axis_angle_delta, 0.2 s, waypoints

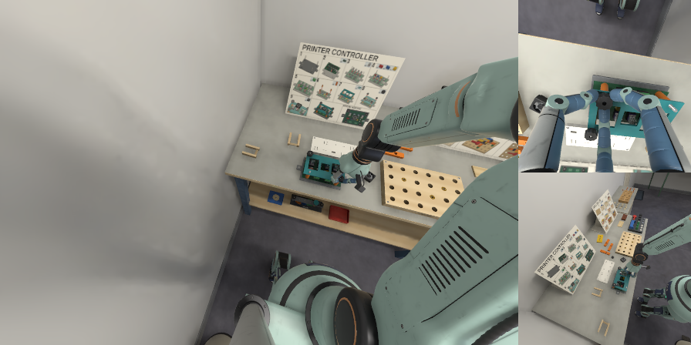R 389 5 71, 0 0 -100, 35 94 0, 20, tips 0 -19 146, 16 8 146, -16 8 145. Base. Camera 32 227 669, 44 13 -89, 28 -96 0

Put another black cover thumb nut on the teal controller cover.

position: 0.0 0.0 -0.1; rotation: 0.00 0.00 -1.00 29.5; gripper: 0.6; thumb: 0.0 0.8 -0.3; index: -1.0 -0.6 -0.5; middle: 0.7 -0.5 -0.4
base: 0.0 0.0 0.0
